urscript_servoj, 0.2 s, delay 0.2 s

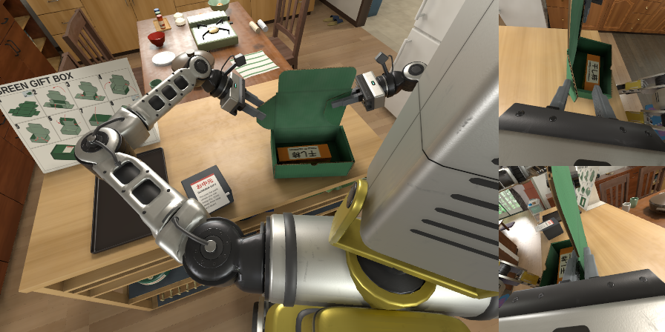R joints 70 32 -62 68 133 -71 -73, 540 -47 187, -8 94 -34, 100 9 0, 9. L joints 97 59 -93 90 137 -66 -63, 490 176 198, 6 -76 -64, -100 -8 0, 41. Torso joints 395. Base. Camera -43 149 662, 58 8 -81, 7 -100 -5
servoj([1.2300, 0.5642, -1.0806, 1.1798, 2.3212, -1.2358, -1.2655]) # right
rq_move(234) # right
servoj([1.6873, 1.0236, -1.6245, 1.5654, 2.3847, -1.1452, -1.1080]) # left
rq_move(159) # left
set_torso([0.395])
set_base([0.000, 0.000, 0.0000])

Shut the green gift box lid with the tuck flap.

servoj([1.2276, 0.5727, -1.0821, 1.1948, 2.3147, -1.2080, -1.2462]) # right
rq_move(255) # right
servoj([1.6883, 1.0321, -1.6201, 1.6847, 2.3488, -1.0760, -1.0238]) # left
rq_move(185) # left
set_base([0.000, 0.000, -0.0004])
